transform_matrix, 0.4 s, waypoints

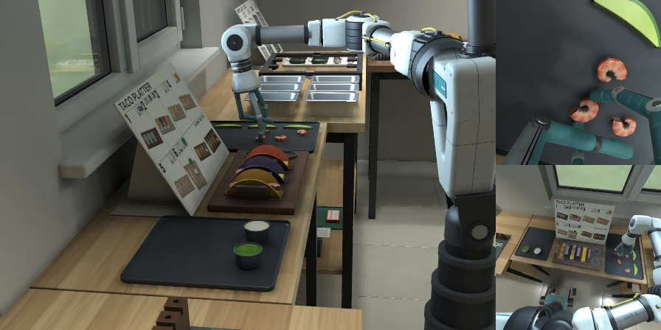R 478 -556 15, -17 2 -99, -98 12 17, 54, tips 0 53 154, 20 11 200, -22 12 200. Camera 385 1229 614, 6 -93 -36, -100 -5 -4
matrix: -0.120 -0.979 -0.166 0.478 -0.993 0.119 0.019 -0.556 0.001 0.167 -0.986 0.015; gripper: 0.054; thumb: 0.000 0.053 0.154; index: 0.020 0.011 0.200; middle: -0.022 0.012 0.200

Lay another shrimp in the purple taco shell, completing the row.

matrix: -0.057 -0.984 -0.169 0.476 -0.998 0.056 0.007 -0.546 0.003 0.169 -0.986 0.063; gripper: 0.039; index: 0.015 0.010 0.199; middle: -0.018 0.012 0.200
